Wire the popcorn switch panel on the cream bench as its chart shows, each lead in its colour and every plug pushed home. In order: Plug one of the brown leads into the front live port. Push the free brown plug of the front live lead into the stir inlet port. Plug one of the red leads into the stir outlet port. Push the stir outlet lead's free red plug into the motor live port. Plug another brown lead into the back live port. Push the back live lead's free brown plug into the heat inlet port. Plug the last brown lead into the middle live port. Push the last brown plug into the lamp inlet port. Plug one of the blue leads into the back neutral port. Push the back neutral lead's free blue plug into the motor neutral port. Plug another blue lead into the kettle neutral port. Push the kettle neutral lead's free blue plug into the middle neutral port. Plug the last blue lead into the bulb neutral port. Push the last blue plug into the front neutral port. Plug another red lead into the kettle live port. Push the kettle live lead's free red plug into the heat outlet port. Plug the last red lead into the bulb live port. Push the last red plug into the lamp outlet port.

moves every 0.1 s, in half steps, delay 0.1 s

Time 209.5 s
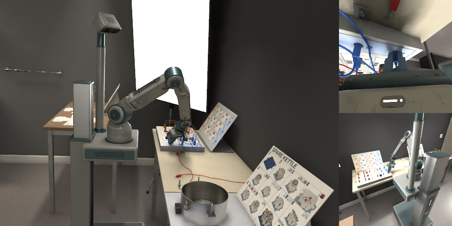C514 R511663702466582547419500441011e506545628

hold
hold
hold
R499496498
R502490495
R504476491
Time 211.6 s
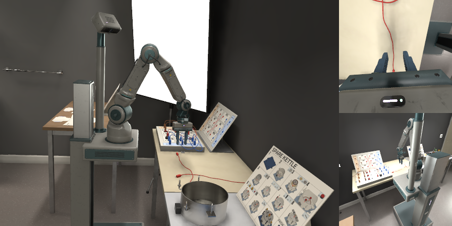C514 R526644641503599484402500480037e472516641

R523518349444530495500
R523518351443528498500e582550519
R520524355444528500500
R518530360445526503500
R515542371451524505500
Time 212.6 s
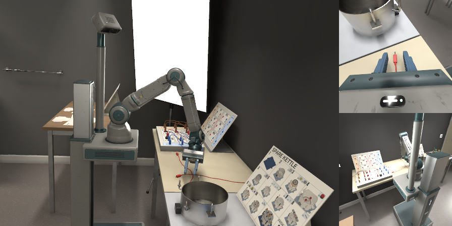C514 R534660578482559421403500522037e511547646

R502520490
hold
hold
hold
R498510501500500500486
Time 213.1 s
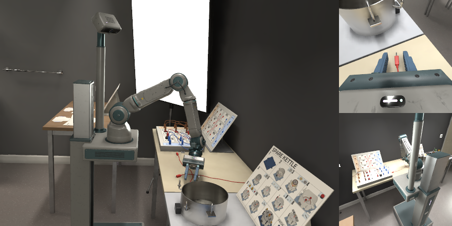C514 R535664576481558420403500523037e514553645

R498518501
R498528501
R499528498
R499524498499500498500
R500518500
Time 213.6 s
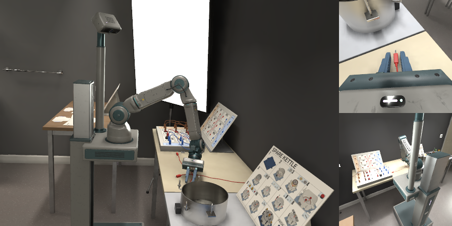C514 R534669576481558420403500523023e516556646

hold
hold
R498500501
R498500501500500500477
hold
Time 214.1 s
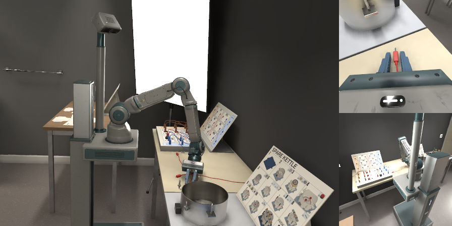C514 R534671576482557420403501523023e517558646

hold
hold
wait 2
R498486505
R496466513503504501500
R491438527506512499500
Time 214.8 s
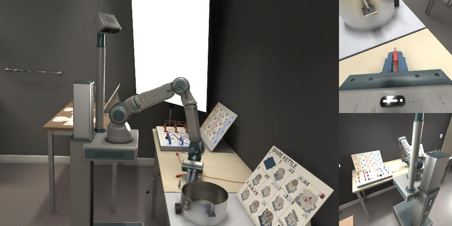C514 R534671576482557420403501523011e517558646

R484416540510522497500
R475396556513534495500
R468384573517544494500
R466382587520552490500
R465386599520554490500
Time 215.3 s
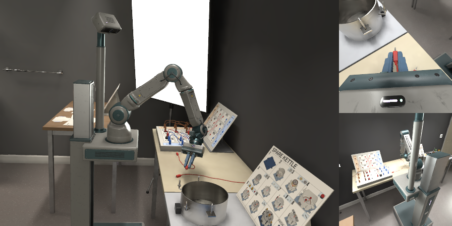C514 R529649588468565431410501543011e503538644

R464390609519554488500
R465394615518554486500
R465400624516554483500
R467404629515554481500
R468408635513554482500
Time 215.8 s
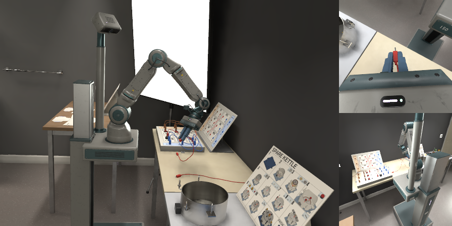C514 R520622615453580462438501579011e481520646

R470412639512554480500
R473420644510554479500
R476424650507554478500
R476432654505554479500
R478436655504554478500
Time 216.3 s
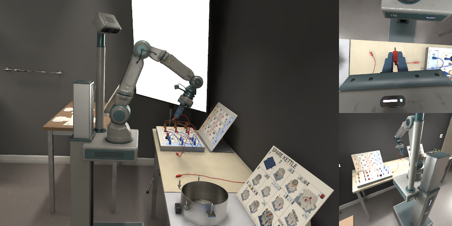C514 R513601650459590490480501598011e459511650

R482430649502554477500
R490416638500554478500
R506396605497550477500
R526386568495546478500
R555402519494534479500
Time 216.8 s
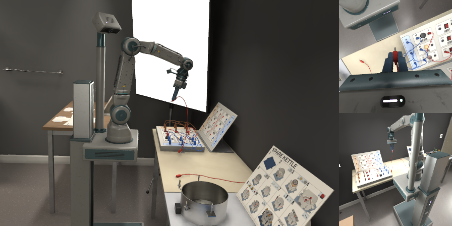C514 R510581685477597505524501597011e443508651

R578432485494524479500
R593468461492512480500
R592492455492506480500
R590504452492500480500
R589506454492500480500
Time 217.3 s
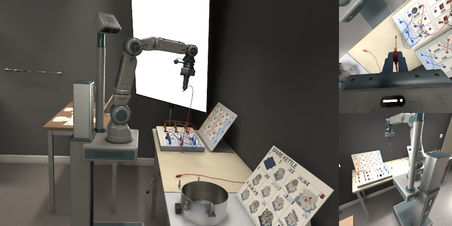C514 R528566682496600502542500591011e448509652

R590506452490500480500
R590506452489500479500
R590512452491500478500
R589522454491500478500
R585550459492500480500
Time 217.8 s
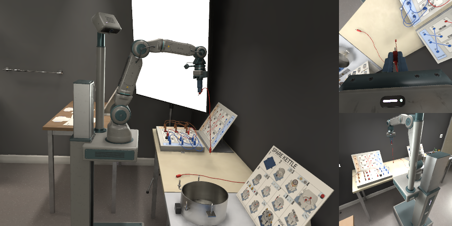C514 R550568670513599494542500591011e458511653

R574578473492500480500
R541592515492500480500
R508592559490500480500
R485586593491500482500
R477582608492500484500
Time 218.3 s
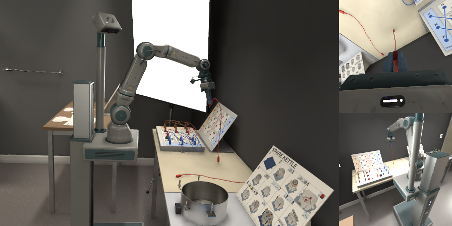C514 R565586669529595486542500591011e464513656

R477564617494500485500
R474546625494498485500
R474542628495498487500
R472552625494500488500
R473566619494500488500e526530568
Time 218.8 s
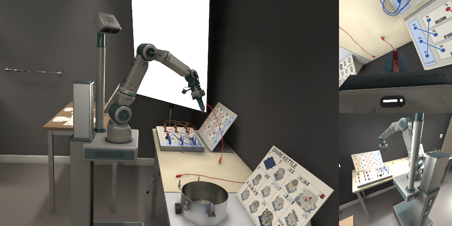C514 R559601698542589481542500591011e466516668

R473576615494500488500
R476588607495500487500
R475598600496500488500
R474608594498500492500
R474612590497500495500
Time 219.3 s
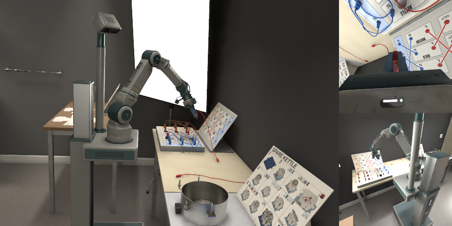C514 R553621727551583476542500591011e472526688

R476618580
R477620570
R484602544
R492576520
R498544501
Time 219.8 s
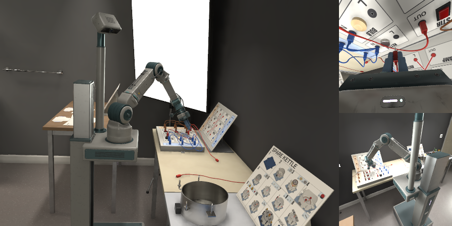C514 R548650746553581474542501591011e476544709

R501522497
hold
hold
hold
hold
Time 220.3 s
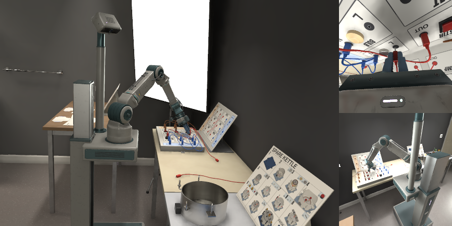C514 R547656746553581475542500591011e477548712

R504500500503500501500
R508500498
R510502497
R504506500501500502500
R503512501
R500518500
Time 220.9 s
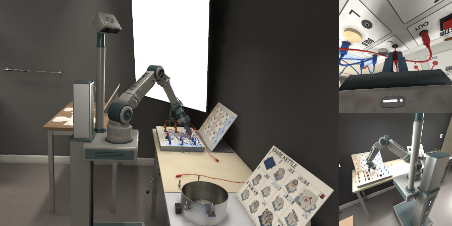C514 R549657746552582476542500591011e478548711

R499522498
R500528500
R500528500
R500532500
R500532500e513516504
